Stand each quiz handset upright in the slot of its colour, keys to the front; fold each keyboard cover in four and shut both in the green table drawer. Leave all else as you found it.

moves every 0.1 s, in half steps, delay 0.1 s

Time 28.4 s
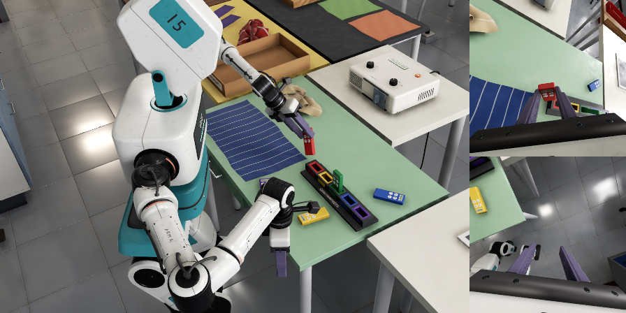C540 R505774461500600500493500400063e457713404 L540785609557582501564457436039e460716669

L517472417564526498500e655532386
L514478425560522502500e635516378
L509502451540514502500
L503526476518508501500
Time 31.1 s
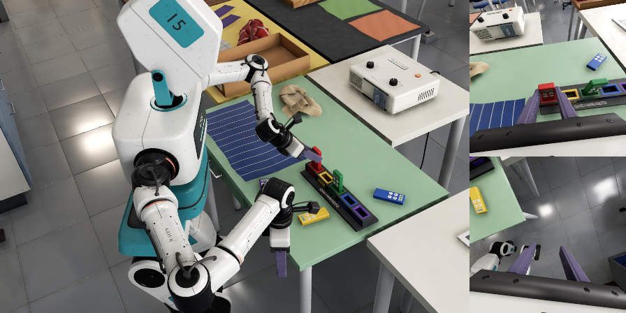C540 R505774461500600500493500400063e456712403 L544791588562572531545500411039e495730641

L500508500
hold
hold
hold
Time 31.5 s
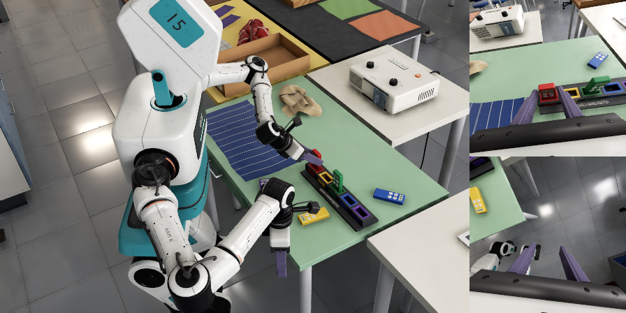C540 R505774461500600500493500400063e456712403 L544793588562572531545500411052e495731640

hold
L488472493e508486498
L475446485e514478493
L471446478504504502500
L476462473512512505504
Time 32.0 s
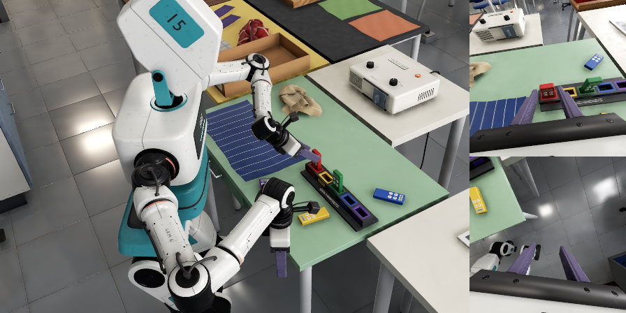C540 R505774461500600500493500400063e456712403 L540786586562572531545500411052e496728640

L484482469527532512500
L490498465541550520507
L492508460549558523500e533474454
L493514458552560525503e533472448
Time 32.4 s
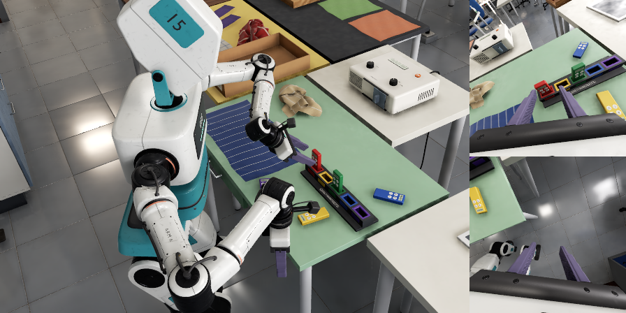C540 R505774461500600500493500400063e456712403 L537783579563572530517525405059e501725633

L495516456552560525500e529478448
L495516456551560523500e527478446
L493516454551560523500e527472442
L493516454551560523500
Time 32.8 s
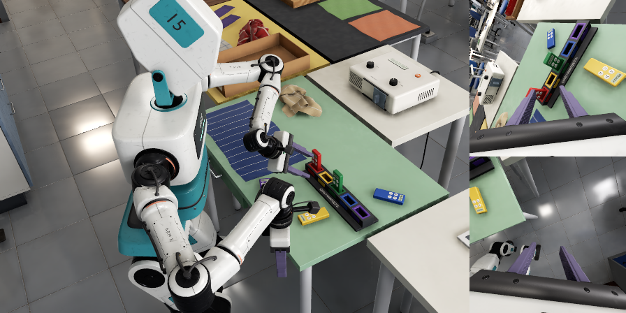C540 R505774461500600500493500400063e457712404 L536786569564571530469559426062e508720622

L493516454550560525500
L495516456550560525500
L495516456551560523500
L495516456551560521500
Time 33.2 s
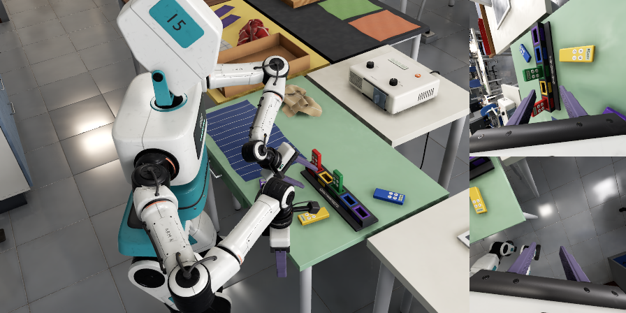C540 R505774461500600500494500400063e457712404 L535790559564571528434570475062e512715608

L493516454551560521500e506472432
L493516456553558521500
L493514458553558521500
L493514458551560523500
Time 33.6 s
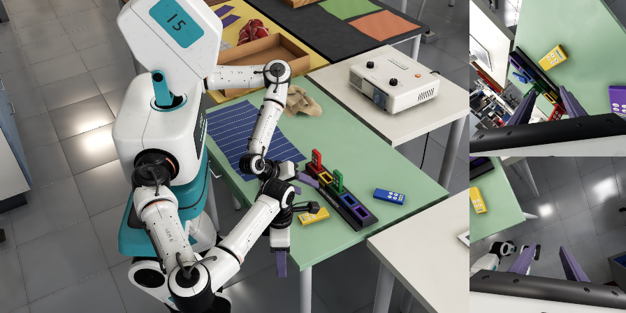C540 R505774461500600500493500400063e457712404 L533793550566570528425557534062e513709593

L495514458551560523500
L495516458553560521500
L495516458553560521500
L494514460549554519500
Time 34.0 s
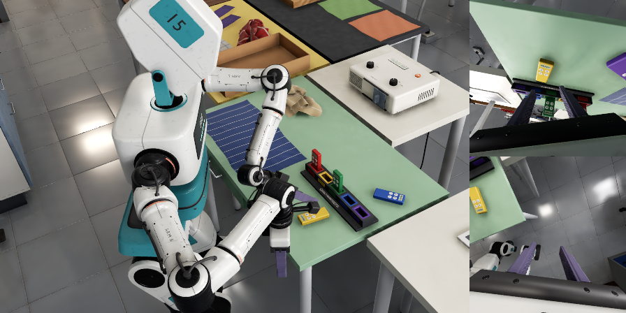C540 R505774461500600500493500400063e457712404 L532797540567570526446522581062e512706580

L494510470533536512500e492512470
L497506482514516505500e500520496
Le502514504
L502500498500502500500
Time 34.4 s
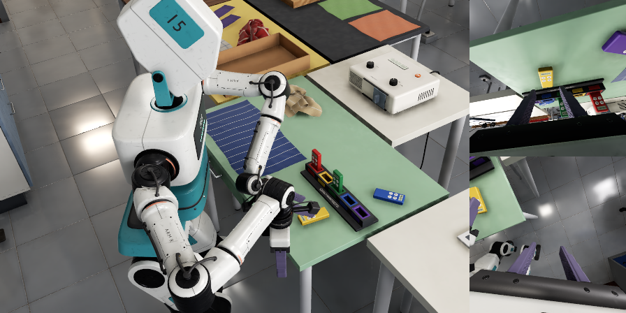C540 R505774461500600500493500400063e457713404 L531799535567569526464500593062e510707573

hold
hold
hold
L500522500500502500500e503524510
L500544500500506500500e501552510
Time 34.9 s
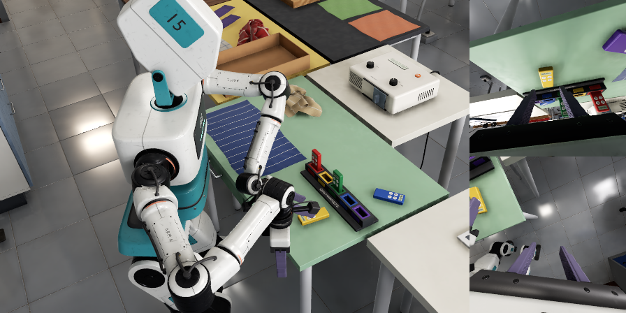C540 R505774461500600500494500400063e456712403 L531799535567569525465500594062e510708574

L500548502500506500500e498550508
L500540500500506500490e499540510
L498532500
L500524500
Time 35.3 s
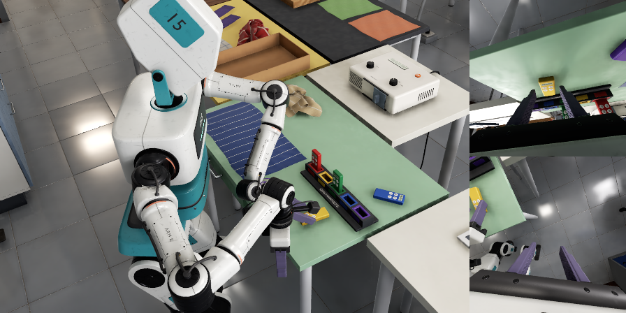C540 R505774461500600500493500400063e456712403 L531808535568570523469500595062e510718576

L502512500
hold
hold
L498500500500500500478
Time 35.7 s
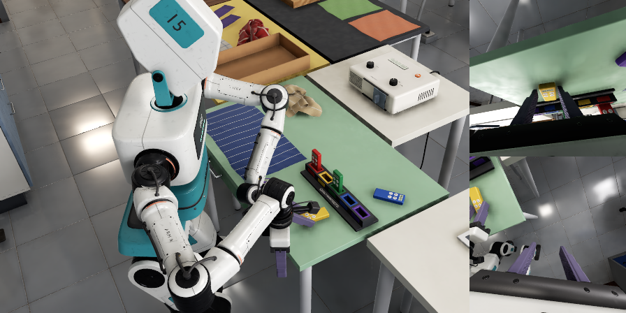C540 R505774461500600500493500400063e456713403 L531811535568570522469500595052e510720576

hold
hold
hold
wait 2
L502464502
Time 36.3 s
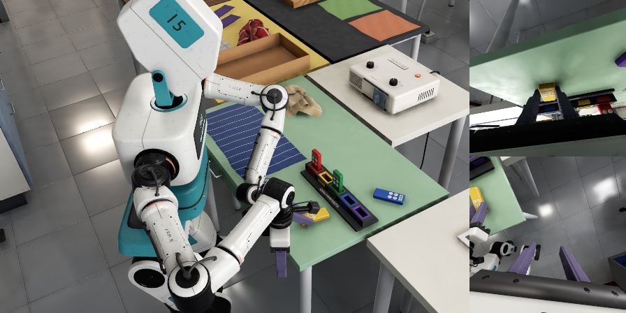C540 R505774461500600500493500400063e456713403 L531811535568570522469500595039e510720576

L502430506496496498500
L507434514480478493500
L507458520463458488500
L509472523453446485500
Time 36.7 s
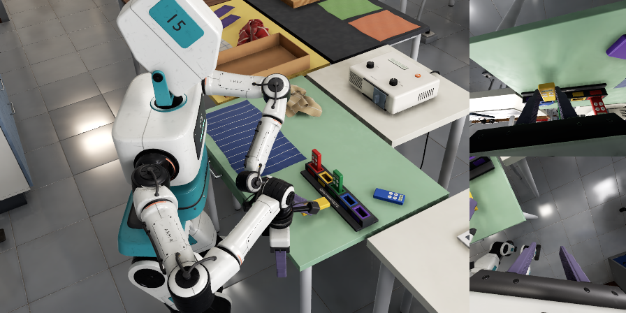C540 R505774461500600500494500400063e456713403 L532800537568570522459511591039e511714580

L512478527449442481500
L512482529449442481500
L512482529449442481500
L512480531447440481500e499516548
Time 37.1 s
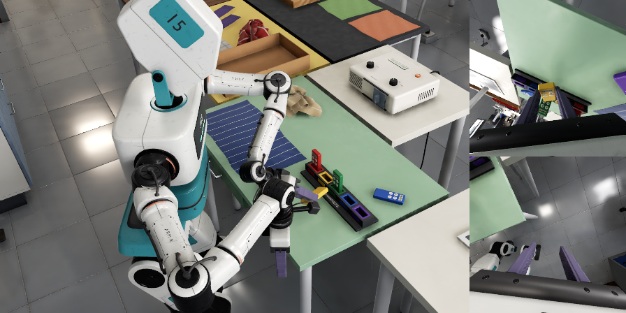C540 R505774461500600500493500400063e456713403 L534795543567570524430547554039e512718591

L512480531447440479500
L512482529449440479500
L512482529451442481500
L512480531451442479500e496500534
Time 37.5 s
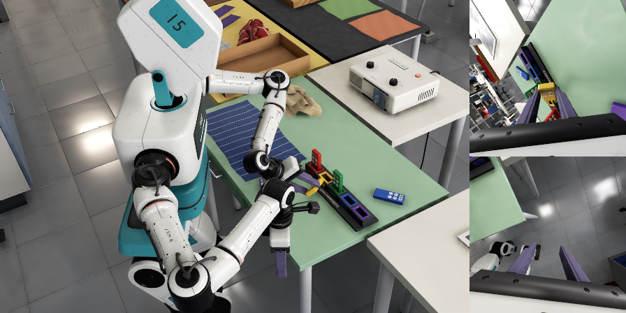C540 R505774461500600500493500400063e456713403 L537791550566571526427569497039e512723601

L510480531449440479500e502474526
L512480529449440479500e500478526
L512482529449440479500e498486528
L510482531451440479500e496492530
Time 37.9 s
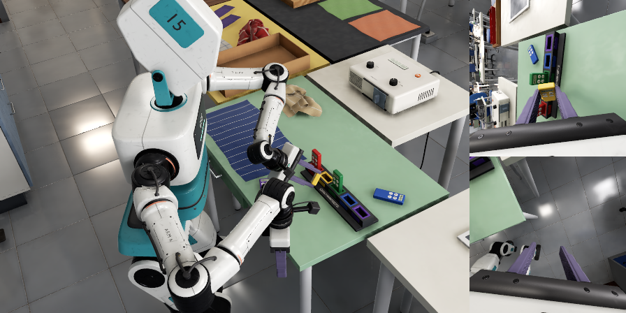C540 R505774461500600500493500400063e456712403 L539786556565571528452566442039e511721608

L510482531451440479500e494494532
L512480529451440477500e494494530
L512480529451440477500e494492528
L512482529451440477500e494490526
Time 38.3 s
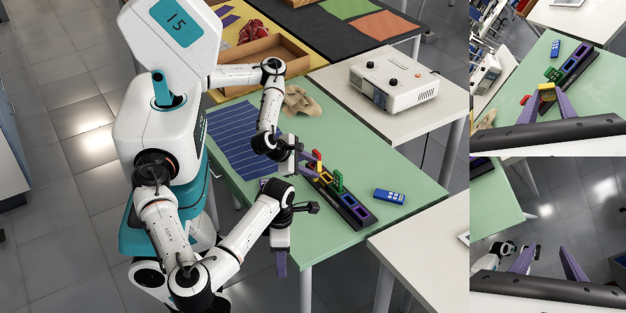C540 R505774461500600500493500400063e456712403 L542782563563571530497541409039e510719615

L512484529453440477500e494490528
L516490527459448480500e492498529
L522498527467460484500
L530514526481478489500
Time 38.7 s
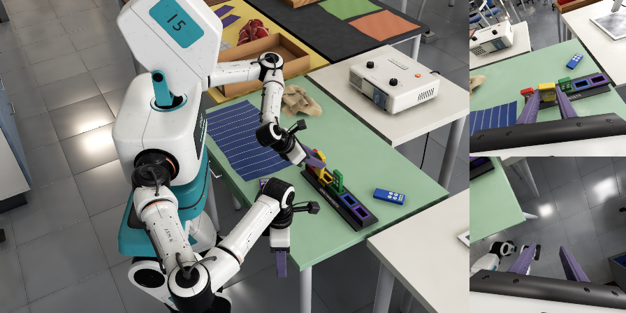C540 R505774461500600500493500400063e456713403 L545779569562572531539506408039e508718621

L535524522
L527522514
L514512507500500500500
hold
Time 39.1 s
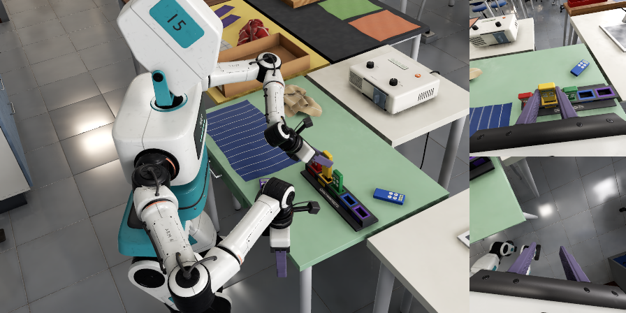C540 R505774461500600500493500400063e456712403 L551784573562572531545500411039e506721625

hold
hold
L500500500
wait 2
L500502500
L500506500
L500510500
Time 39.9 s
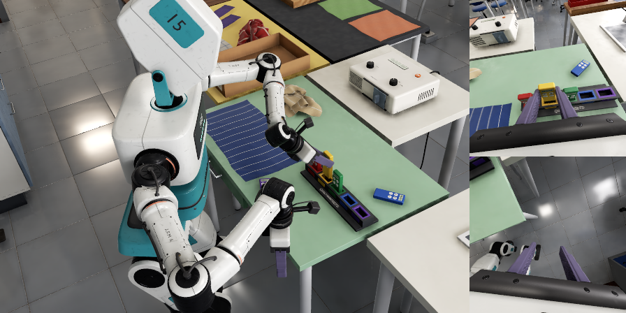C540 R505774461500600500493500400063e456713403 L552784573562572531545500411039e506721626

L500512500
L500512500
L500512500
L500510500
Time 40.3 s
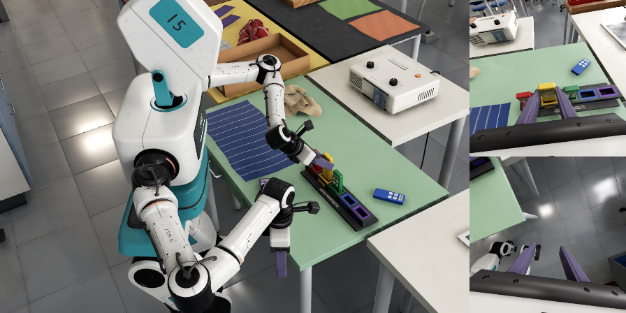C540 R505774461500600500494500400063e456713403 L552787573562572532545500411039e506722626

L500500500
hold
hold
hold
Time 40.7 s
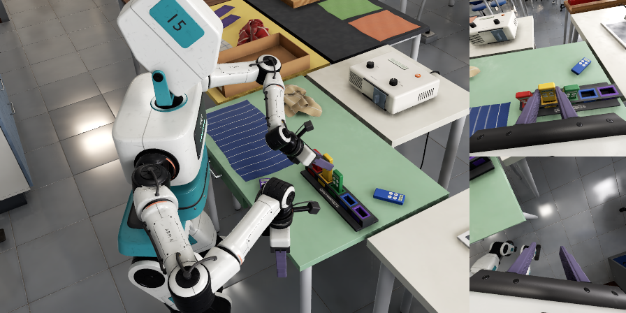C540 R505774461500600500494500400063e456713403 L551787573562572532545500411039e506723625

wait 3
L500500500
L500504500
L500506500
L500506500
L500506500
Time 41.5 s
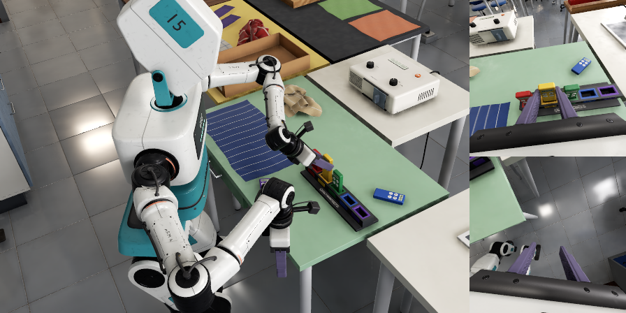C540 R505774461500600500493500400063e456712403 L551788573562572531545500411039e506723625

L500506500
L500506500
L500506500
L500506500
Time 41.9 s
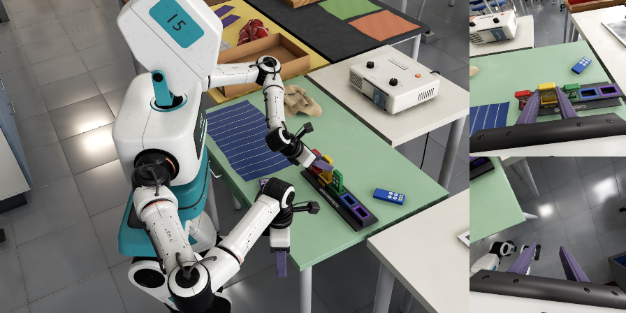C540 R505774461500600500493500400063e456712403 L551789573562572531545500411039e506724625

L500506500
L500506500
L500506500
L500504500
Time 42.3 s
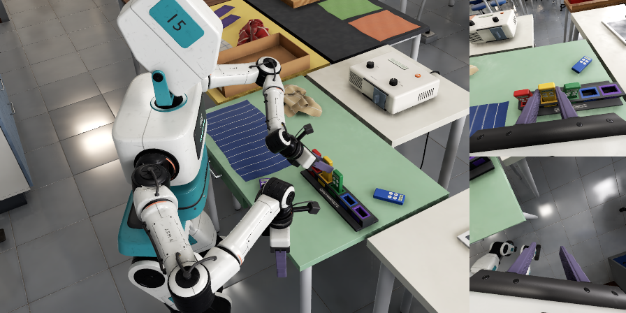C540 R505774461500600500493500400063e456713403 L551790573562572532545500411039e505724625

L500504500
L500506500
L500506500
L500506500
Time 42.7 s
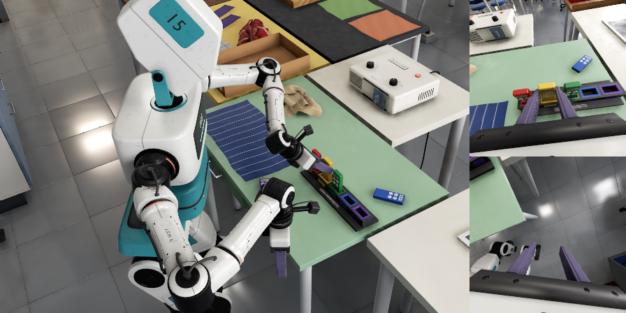C540 R505774461500600500493500400063e456713403 L551791574562572531545500411039e505725625

L500506500
L500506500
L500506500
L500506500
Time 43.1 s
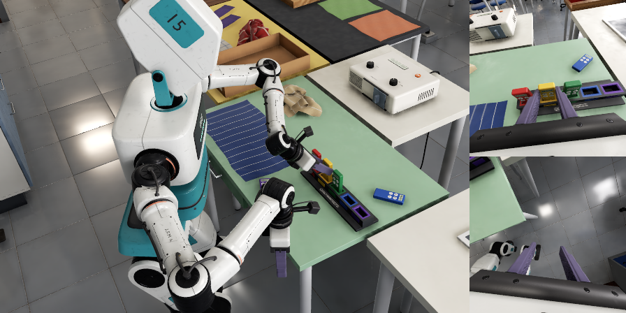C540 R505774461500600500493500400063e456713403 L551793573562572531545500411039e505726625

L500504500
L500504500
L500506500
L500508500
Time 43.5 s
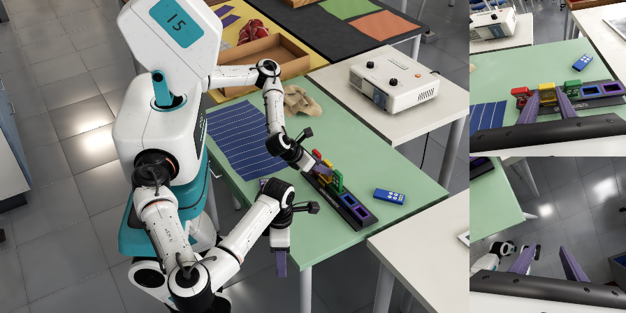C540 R505774461500600500494500400063e456712403 L551794573562572532545500411039e505726625

L500506500
hold
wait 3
L500504502
L502506502
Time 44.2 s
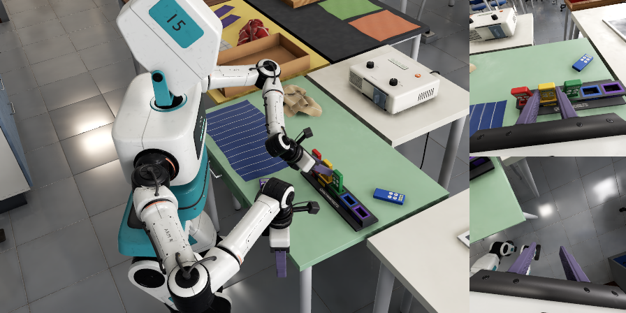C540 R505774461500600500493500400063e456713403 L551794573562571532545500411039e505727625

L504506500
L502504500
L502504498
hold
L500506498
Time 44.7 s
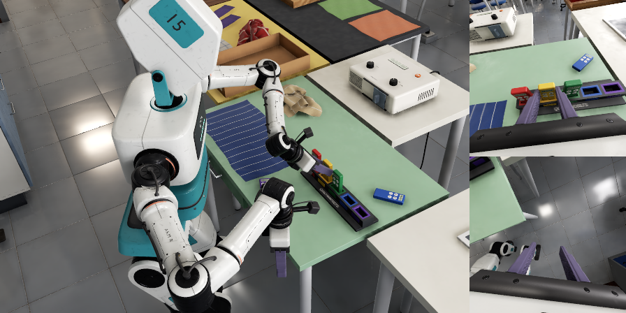C540 R505774461500600500494500400063e456713403 L551794573562572532545500411039e505727625

L498506496
L498504498
hold
L496506500
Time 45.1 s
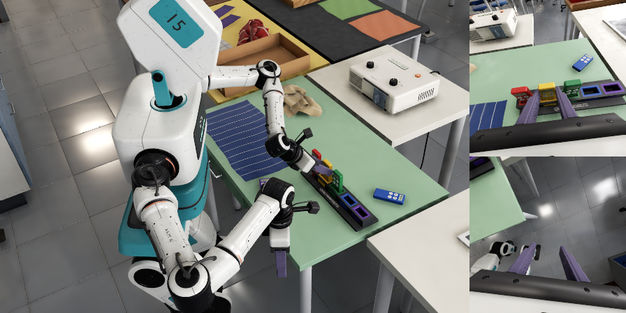C540 R505774461500600500493500400063e456713403 L551794573563571532545500411039e505727624

hold
L498506502498500502500
L498506504
hold
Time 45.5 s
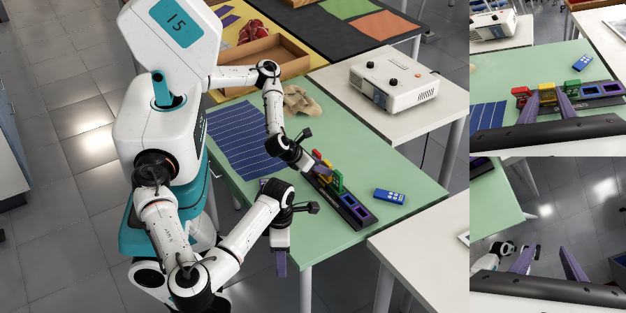C540 R505774461500600500493500400063e456712403 L551794573563571531545500411039e505727625

L498506504
L502506504
hold
L502506504
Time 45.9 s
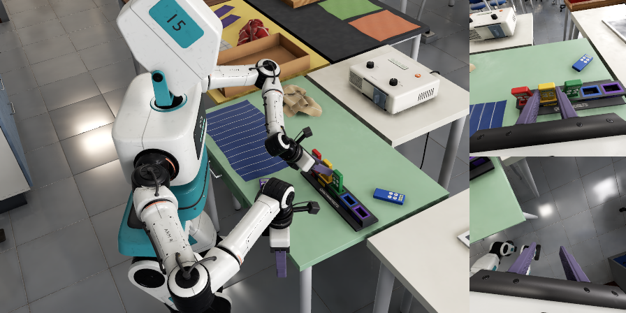C540 R505774461500600500493500400063e456712403 L551794574563572531545499411039e505727625

L504506504
L506506502
hold
L506504500
L508504500
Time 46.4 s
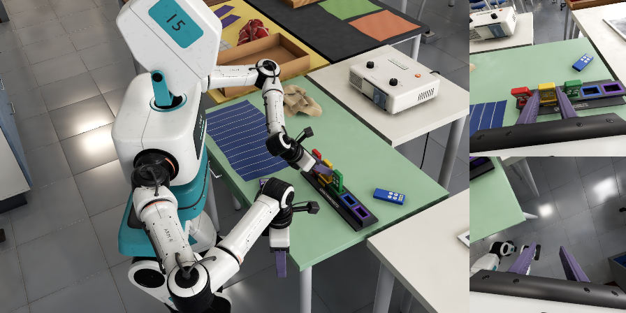C540 R505774461500600500494500400063e456712404 L551794574562572531545500411039e505727625

L508504498
L506504496
hold
L504504496
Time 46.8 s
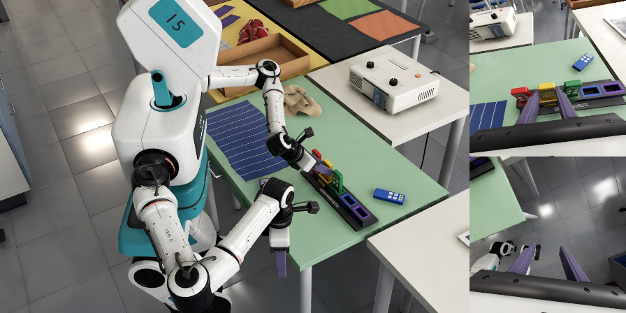C540 R505774461500600500494500400063e456713404 L551794573561572532546501411039e505727625

L502504496
L500504498
hold
L498504498498500500500
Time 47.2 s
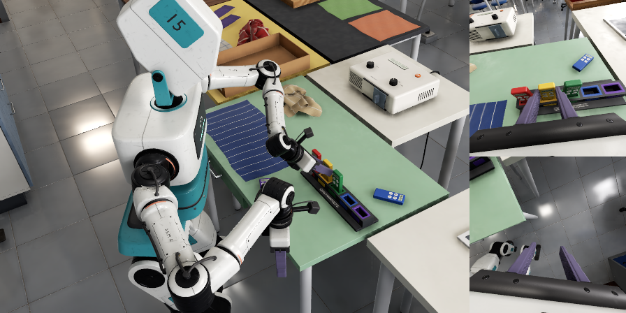C540 R505774461500600500493500400063e456713403 L551794573562572532546500411039e505727624

L498504500
L498504498
L498504496
L496506498
L494506500
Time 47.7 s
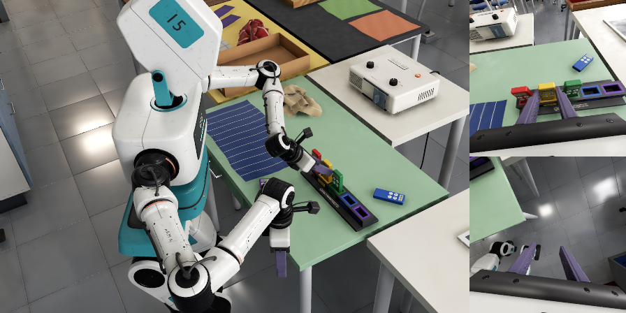C540 R505774461500600500493500400063e456712403 L551794573562571532546500411039e505727625

hold
L494506500
L494506502
L494506506
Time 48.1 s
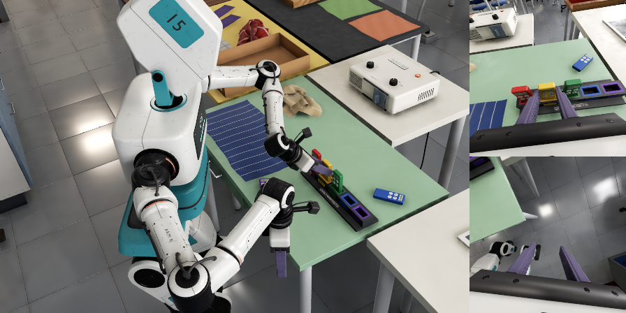C540 R505774461500600500493500400063e456712403 L551794573563571532546499411039e505727625

L496508506
L496508506
hold
L497508510
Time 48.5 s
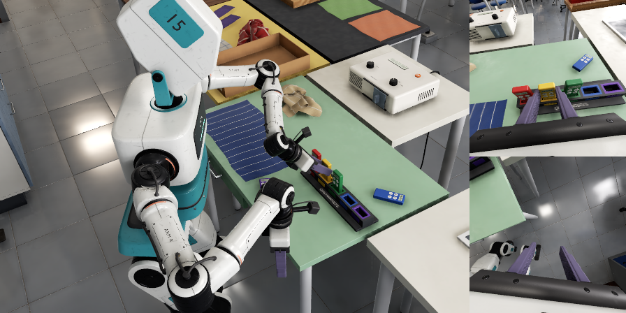C540 R505774461500600500493500400063e456712403 L551794574563571531545499411039e504727626

L499508512
L501508512
L501508514
L503506516
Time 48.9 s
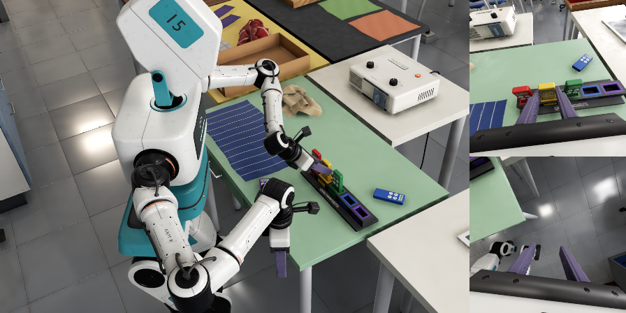C540 R505774461500600500493500400063e456712403 L551793574563572530545498411039e504727627

L505506516
L503508512
L503506510
L502502506504500502500
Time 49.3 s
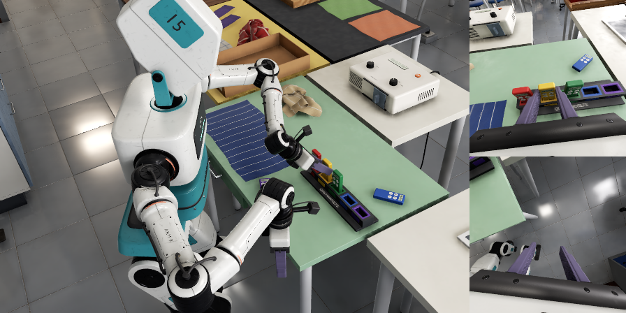C540 R505774461500600500493500400063e456713403 L551793574563572530545498411039e504727627

L500500504502502500500
L500500502502502500500
L500502502
L500504500
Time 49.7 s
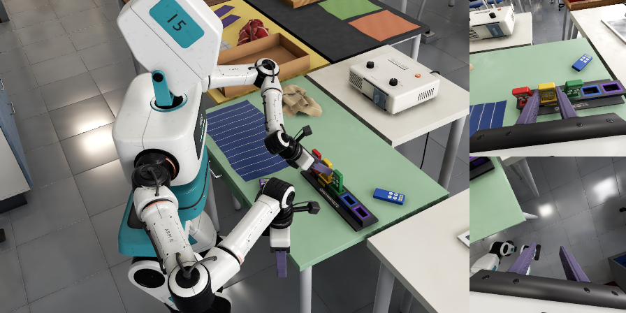C540 R505774461500600500494500400063e456713404 L551793574563572529544498410039e504727627

hold
L500506500500502500500
L500506502
L500508502
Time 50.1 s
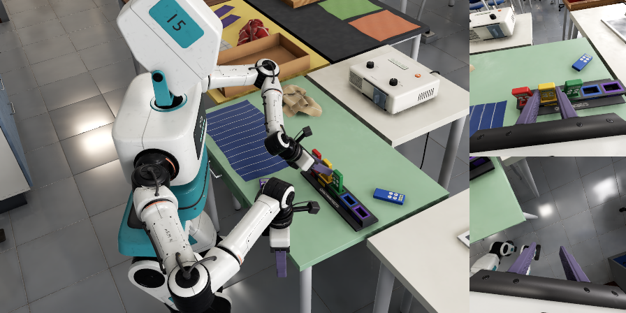C540 R505774461500600500494500400063e456712404 L551794574563572530544499410039e504727627

hold
L500506500
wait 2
L504506496
L508506492
L505504490
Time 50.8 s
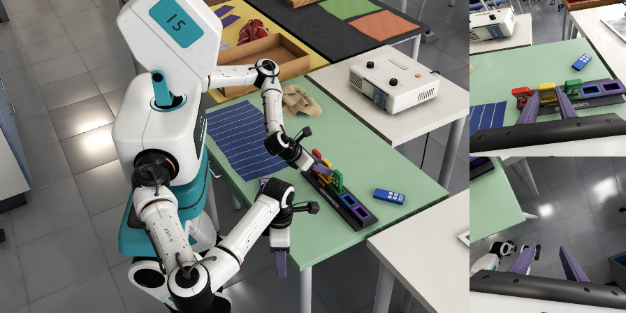C540 R505774461500600500494500400063e456713403 L551794574563572530543500410039e504727626

hold
L506504492
L505504488
L503504486
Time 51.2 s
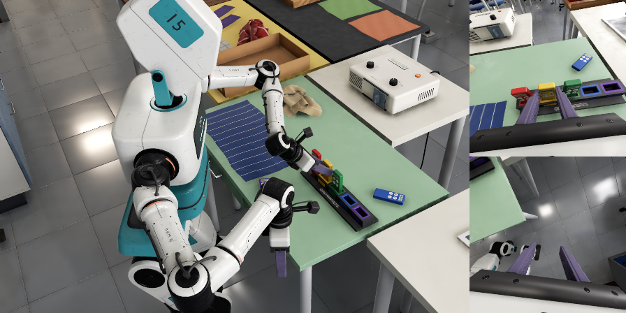C540 R505774461500600500494500400063e456713404 L551794573562572531544500410039e505727625

L499504488
L497504490498502500500
hold
L498500494496500502500
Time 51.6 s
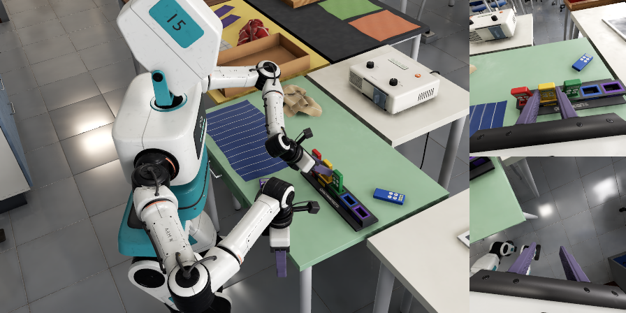C540 R505774461500600500494500400063e456713403 L551794573562571532545501411039e505728624

L498498496496498502500
L498496500496496500500
L498498500498496500500
L498504500
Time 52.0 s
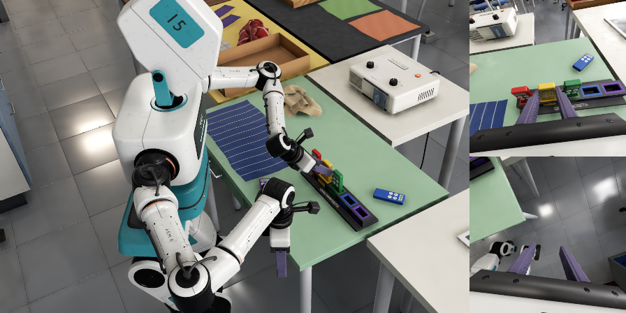C540 R505774461500600500493500400063e456713403 L551793573561572533547501412039e505728624

L498508500
L498508498
L500508498500502500500
hold
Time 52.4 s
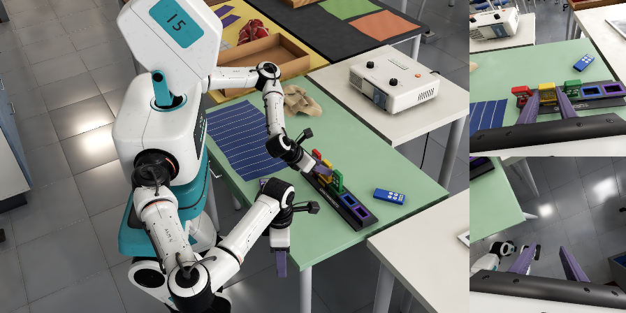C540 R505774461500600500493500400063e456712403 L551794573562571533547500412039e505728624

L500506500498502502500
L498506500
hold
hold
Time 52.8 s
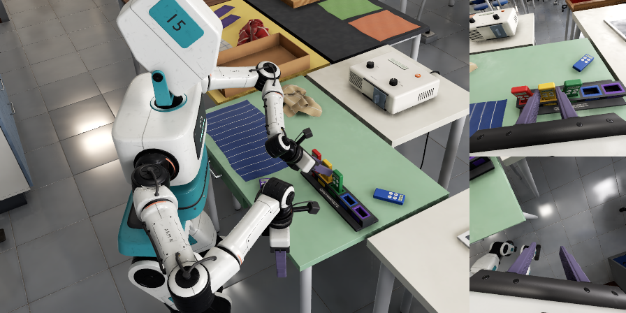C540 R505774461500600500494500400063e456713403 L551794573562571533546500411039e505728624

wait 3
L496506498
L494506496
L494506498
L492506498
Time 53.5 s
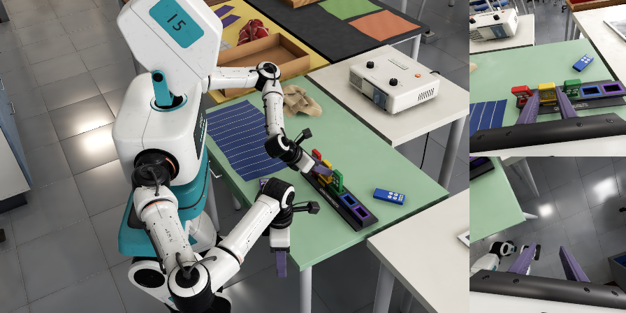C540 R505774461500600500493500400063e456713403 L551794573563571533546500411039e505729624

L490506499
L488506499
L488506501
L486508501
